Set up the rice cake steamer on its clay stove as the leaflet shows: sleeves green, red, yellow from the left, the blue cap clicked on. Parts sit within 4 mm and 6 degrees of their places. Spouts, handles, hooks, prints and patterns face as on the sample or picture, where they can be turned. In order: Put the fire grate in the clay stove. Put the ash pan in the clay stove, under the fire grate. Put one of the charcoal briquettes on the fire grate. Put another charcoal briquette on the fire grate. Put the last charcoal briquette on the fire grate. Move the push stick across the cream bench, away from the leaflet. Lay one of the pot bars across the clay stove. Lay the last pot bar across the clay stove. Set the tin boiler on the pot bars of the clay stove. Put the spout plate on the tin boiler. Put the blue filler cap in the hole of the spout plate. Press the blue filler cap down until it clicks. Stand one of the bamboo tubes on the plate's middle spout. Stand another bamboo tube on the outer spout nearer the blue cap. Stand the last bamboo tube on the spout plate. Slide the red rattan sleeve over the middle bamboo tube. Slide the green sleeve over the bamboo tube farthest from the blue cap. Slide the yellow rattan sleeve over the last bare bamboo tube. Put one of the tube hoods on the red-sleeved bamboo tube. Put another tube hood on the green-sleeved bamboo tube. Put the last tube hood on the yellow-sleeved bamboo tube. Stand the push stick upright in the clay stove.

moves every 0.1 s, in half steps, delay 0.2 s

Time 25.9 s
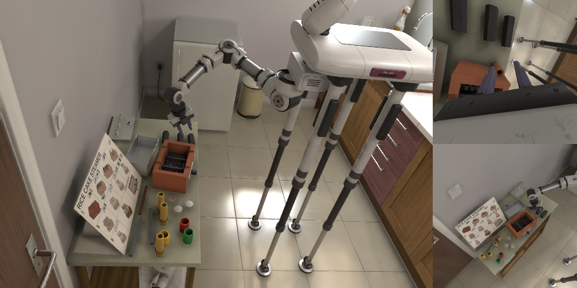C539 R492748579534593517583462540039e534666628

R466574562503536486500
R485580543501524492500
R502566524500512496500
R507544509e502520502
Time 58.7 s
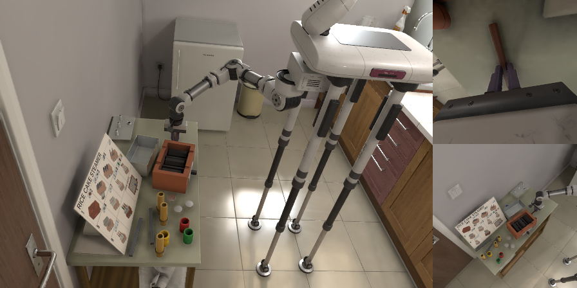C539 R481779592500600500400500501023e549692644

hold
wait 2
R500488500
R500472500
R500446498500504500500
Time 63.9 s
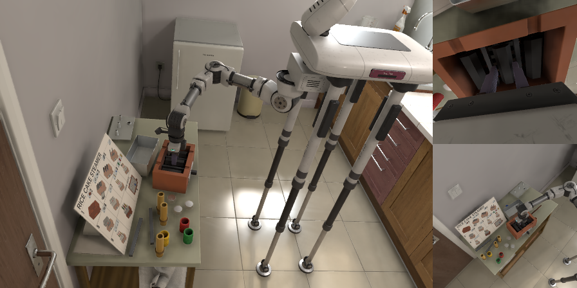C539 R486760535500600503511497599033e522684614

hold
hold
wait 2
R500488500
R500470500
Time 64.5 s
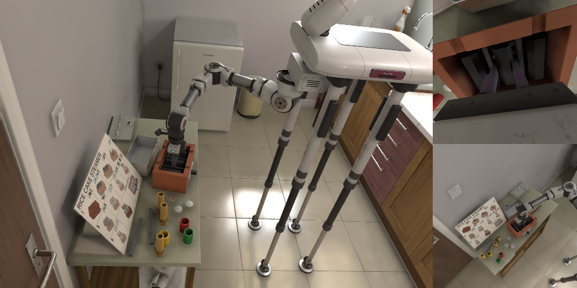C539 R486761534500600503511497599033e522685613

R500446498
R499430492498502500500e500464498
R490430467498510498500e488462471
R480442436496520494491e476474444
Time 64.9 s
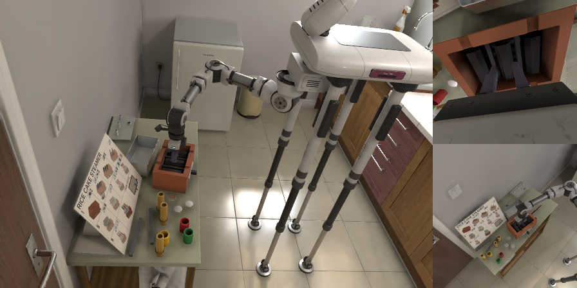C539 R486751533500600503511497599033e522680613

R476462410493538487500
R473476402489552483500
R473486400485562481500
R471490400483564483500e481520432
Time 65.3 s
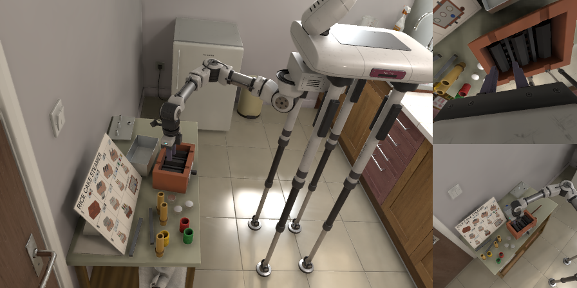C539 R481741515510599495540500592025e517678600

R471492400481566487500e486518443
R471496402479566488500e489518453
R469502402476566492500e493520459
R467506401476566494500e495522462
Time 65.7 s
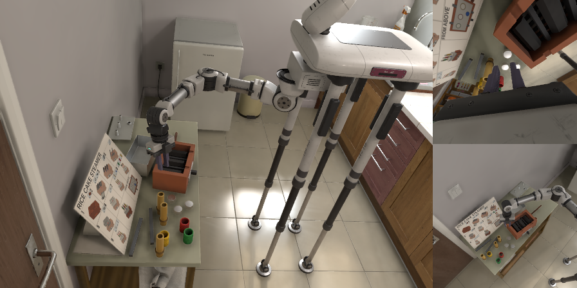C539 R475740497514597479573504568024e513682587

R467512401474566496500e496522468
R465522403474566500500
R465538405476562502500
R467554405480556505500
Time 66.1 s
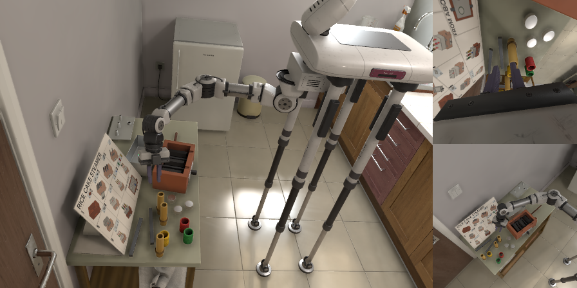C539 R467743474500590457597510520024e512687579

R470580412486538505500e503540434
R475596422490522503500e507550424
R480598436e513554425
R486590449e517548431
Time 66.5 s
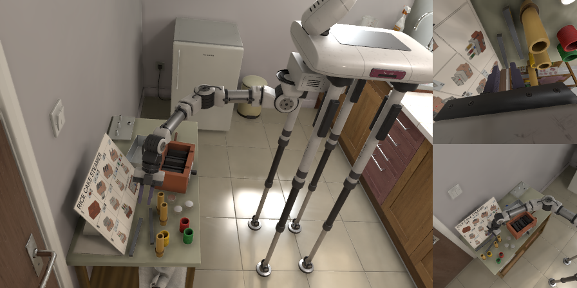C539 R462757459488586451599511496024e513695566

R489566463500500504500e514536443
R494542477
R497518492
hold
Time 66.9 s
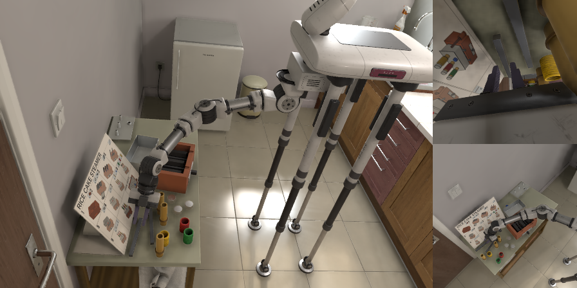C539 R460771450487586450599512495024e516703554

hold
R500500500
R500502498
R498508496
R497518492
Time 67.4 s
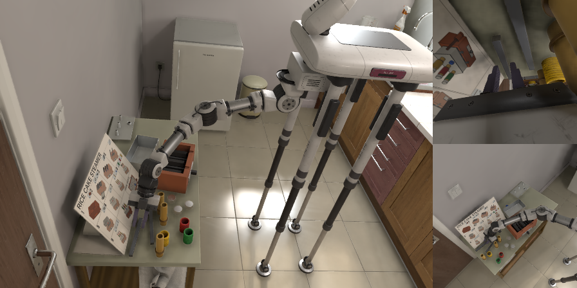C539 R460772450486586450599513495024e516704554

R497522488
R499524486
R497518490
R499514492502500500486
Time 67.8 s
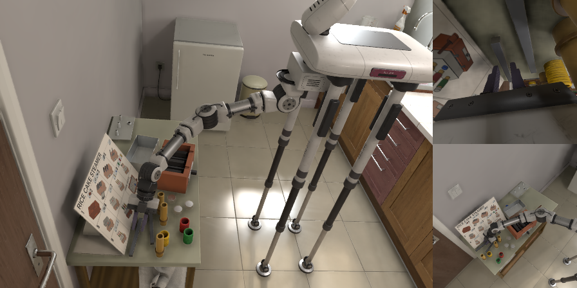C539 R459776448486586450599513495024e517706550

R498508496
hold
hold
hold
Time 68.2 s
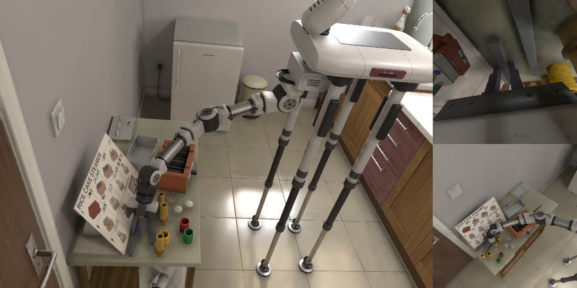C539 R459777447487586451599513495014e518707547

hold
R500502500500500500495
R502492506
R503478514
R506450526
R509426539e475456566
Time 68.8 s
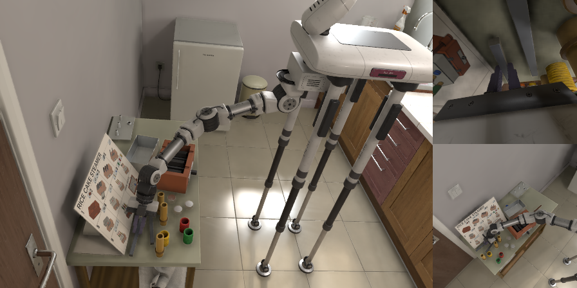C539 R459776448487586451599512495013e517706549

R512406553498496500500e476446587
R517398565498488500500e479446593
R521404574500472502500
R525418576500454502500
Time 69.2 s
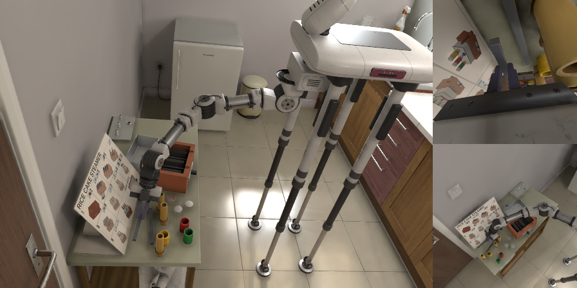C539 R462759458488586450599513498013e513697566

R525438576498440504500
R525452576498434504500
R526464580498432504500e505502548
R528470582496432504500e505498544
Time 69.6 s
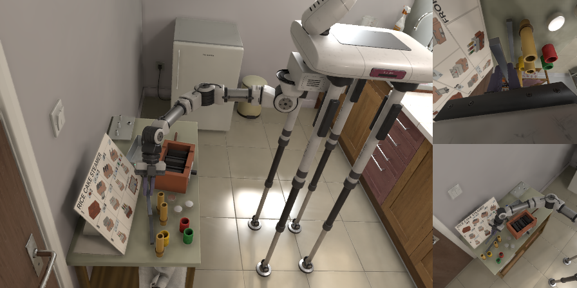C539 R467746474504586449592516535013e513694580

R528478586496432504500
R526486588496430504500
R526492590496430502500
R526494592494432502500
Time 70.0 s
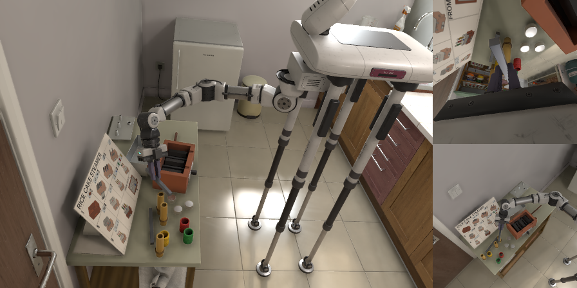C539 R473741493528585455561521577013e514695589

R528498594494434502500e506502528
R527504596494436502500e508498533
R524518590496450500500
R519530577498466498500
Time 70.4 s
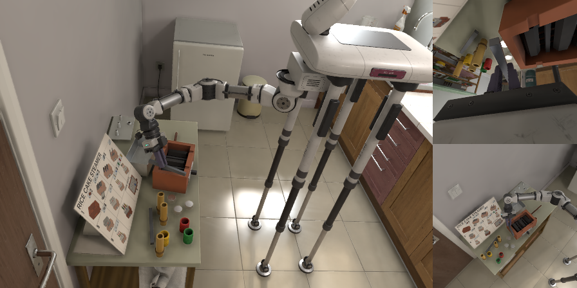C539 R479742512543584469521525595013e516696595

R513534549500482498500
R506530523
R502516504
hold
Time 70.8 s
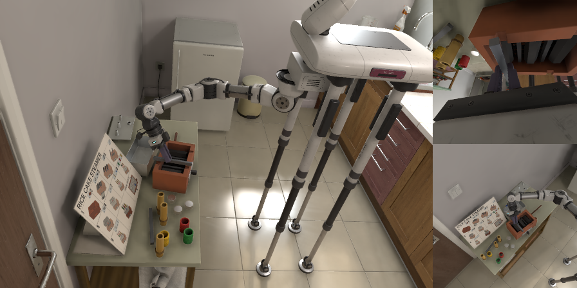C539 R481748521547584474510525596013e518699600

hold
hold
R500504500498500500500
R498510500498500502500
R498512500
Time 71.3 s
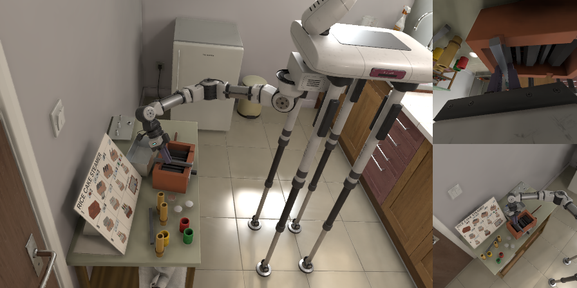C539 R481749521547584473510525596013e518700600

R500508502498500500500
R502504504
R500502504500500500500
R500502502510500499500
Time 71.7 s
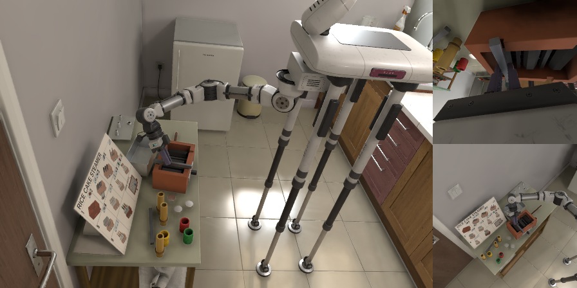C539 R481751522546584472510526596013e519702601

R500506498522500498500
R500508498532498496500e479466450
R500508496536498497500e482466445
R500502498524500498500
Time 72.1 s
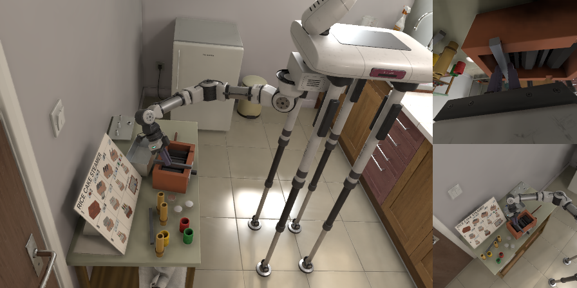C539 R481753521548587487510510599013e516698595

hold
hold
R500500500500500500510
R500500500500500500509
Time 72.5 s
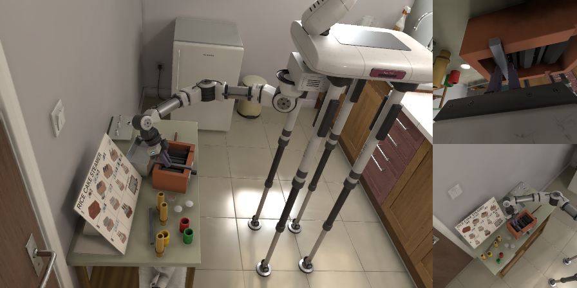C539 R481753521549587493510502599013e515696590

hold
hold
R498500500
R494490502
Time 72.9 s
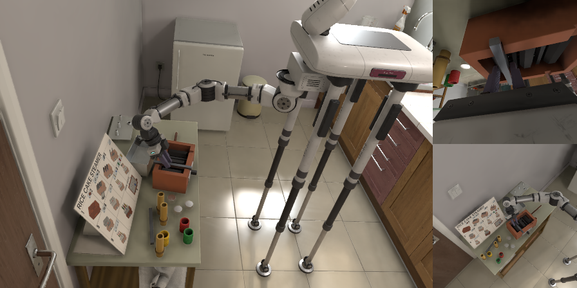C539 R481753521549587493510502599022e515696590

R486476501
R478456498
R473444488502496502500
R481446461504484504500
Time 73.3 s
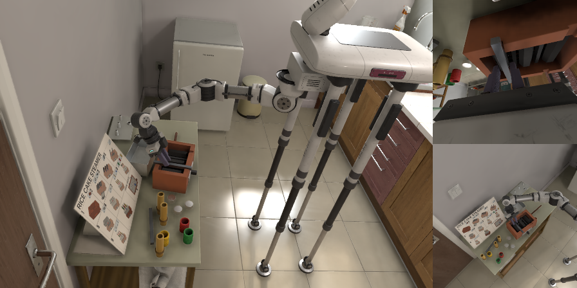C539 R478748521549587493510502599022e514694588

R495456431503470508510
R506472416505452512500e493462399
R508482414505440518500
R510488416505432520500
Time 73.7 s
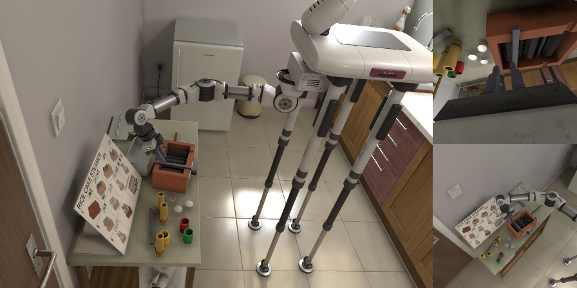C539 R476739509544590504491500600032e512687573

R510492420502428522500
R510494420498428522500
R508492420494428522500e512472445
R508492418493428520500
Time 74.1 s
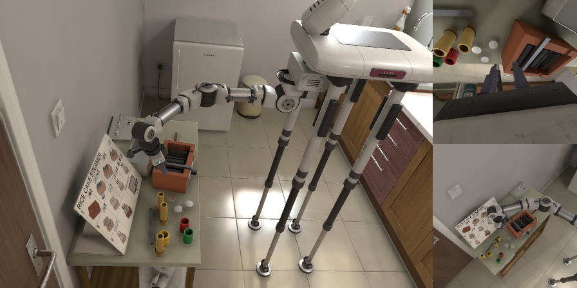C539 R478737491520595524440493579032e513682555

R506494416491428519500
R508502412489428519500
R506506412487428517500e510490471
R506512410485428515500
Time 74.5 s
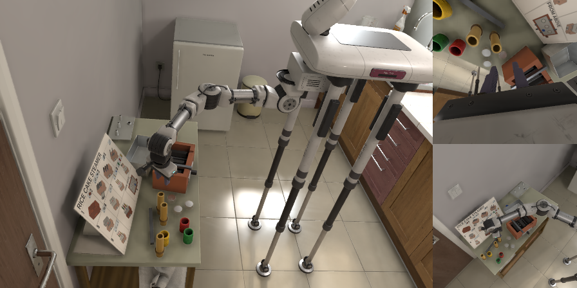C539 R479736475497597522412487546032e516678546

R502520410483430513500
R500544412483434509500
R496566418483442507500
R488594439488460505500e510550475
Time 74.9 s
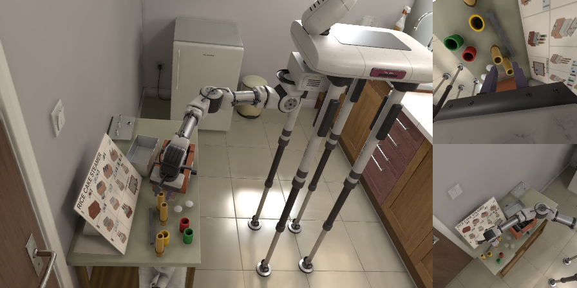C539 R480741457481598506402481500032e518680540

R479612462492478503500e512560473
R475614484496490500500e514560473
R478602494e516556477
R482572499
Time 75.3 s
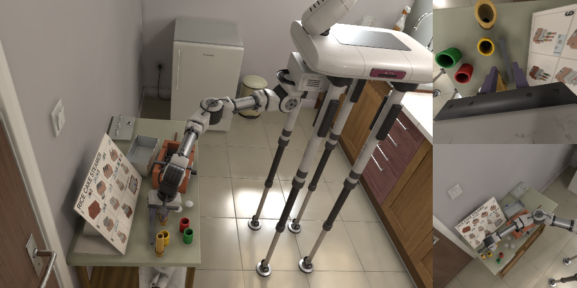C539 R477762448478598496404478481032e520692534

R490548499
R494522500
hold
hold
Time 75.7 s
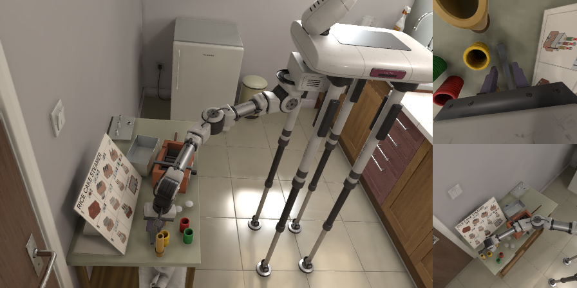C539 R474773447479598495404478481032e523698531

hold
R496508500500502502500
R494518500
R494526500
R496524500498500500477
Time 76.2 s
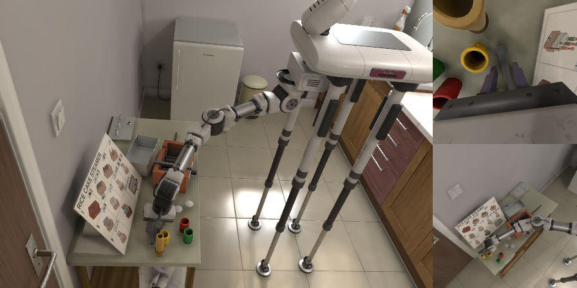C539 R473774447478597495404477482032e523699530

R498516500
hold
hold
R500500500
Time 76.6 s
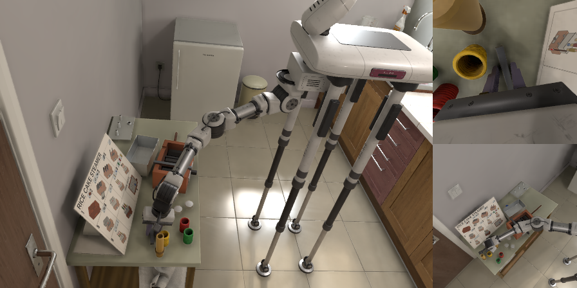C539 R473778447478597494404477482015e524701530

hold
R498502500
R498490500500500500495
R498474500
R496444502
R494418506502498502500e485452513
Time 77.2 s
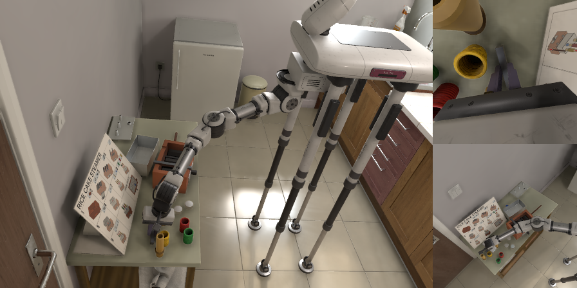C539 R473776447478597494404477482014e523700530

R486398523502492502500e475440536
R479394545502484500500e470440562
R475406570500476498500e464450592
R480426589500466498500e462458608
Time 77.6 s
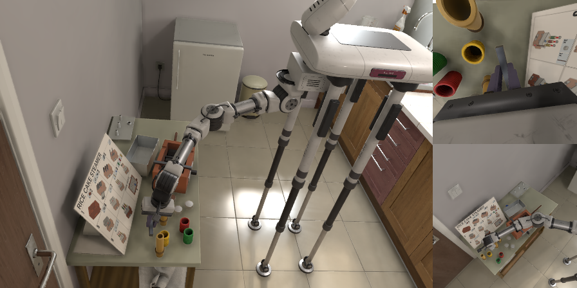C539 R471759450477597494405476479013e519689538

R485444603502458500500
R492458610502454500500
R500470612500452500500e487488629
R506478613500452500500e499488632
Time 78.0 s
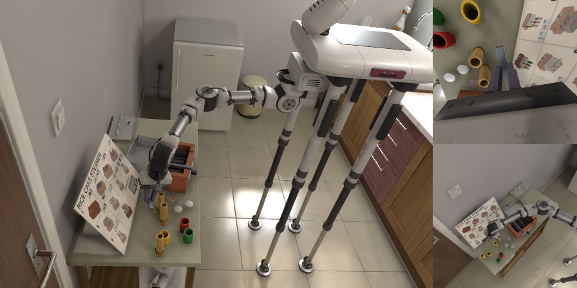C539 R467744471480597488416476452013e512683562

R516482613500452500500e507490627
R524484614502454500500e516496621
R532484613502454500500e524496618
R540486611500454500500e532502617
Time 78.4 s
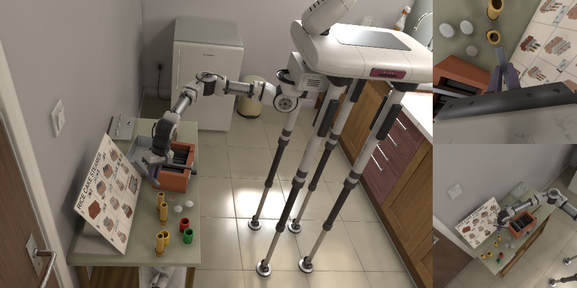C539 R469741492484597482434476429013e514681589

R546486610500454500500e540504615
R553486608500456500500e548504612
R559490606500458500500e557504608
R561496606500462500500e563508603
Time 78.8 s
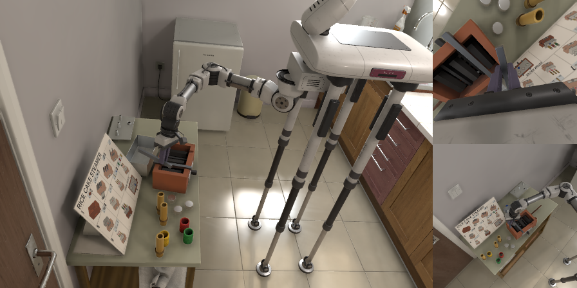C539 R479738517490597478463476410013e522681613

R561504606500468500500e569510597
R561516604500474498500e574514591
R552538586500482498500
R540552559500490500500
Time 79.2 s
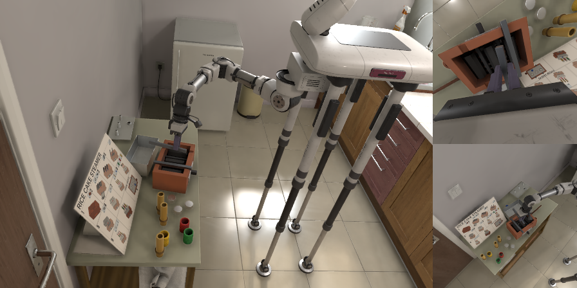C539 R490738536495597476483476405013e536683633

R522550530
R509536513500498500500
R504518502
hold
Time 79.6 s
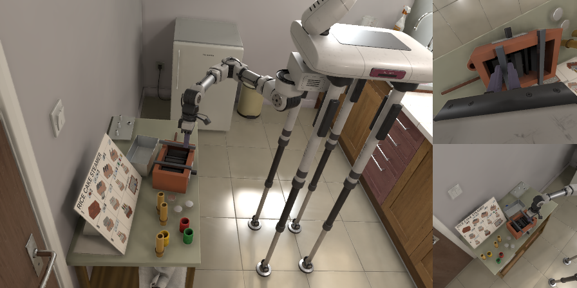C539 R497748547497597476489476404013e543689640

hold
hold
R498504500502500500500
R496508502
R498510502
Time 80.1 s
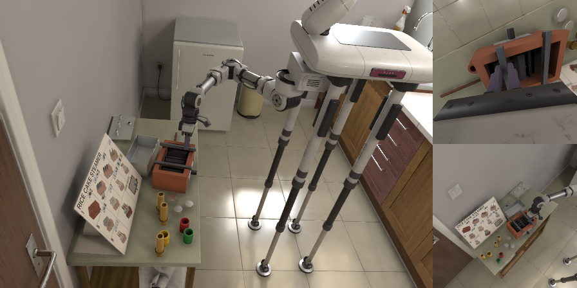C539 R498749547498597476490476404013e543690640

R500510502
R500506502
R500502504502500502500
R500502502512500501500e483474487
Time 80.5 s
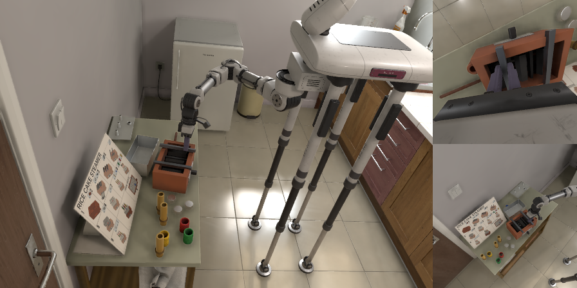C539 R497752547498597477490477403013e543691640

R500504500522500500500
R500506498532500496500
R500508498534500496500
R500504498524500498500
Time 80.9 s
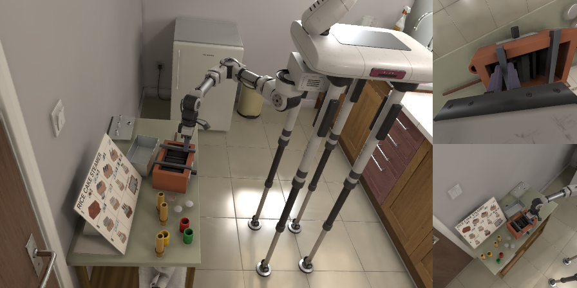C539 R497753547499600490490490401013e537685634

R500500500510500501500
hold
hold
R500502500500500500510
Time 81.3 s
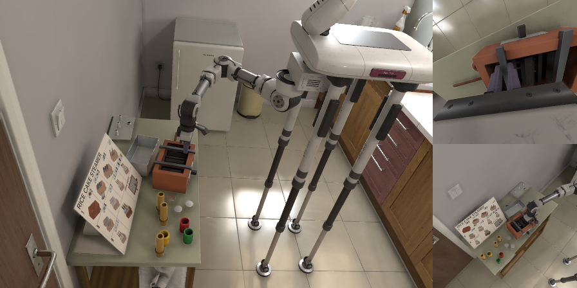C539 R497753547500600501490501401013e532682629

R500502498500500500509
hold
hold
R500500500
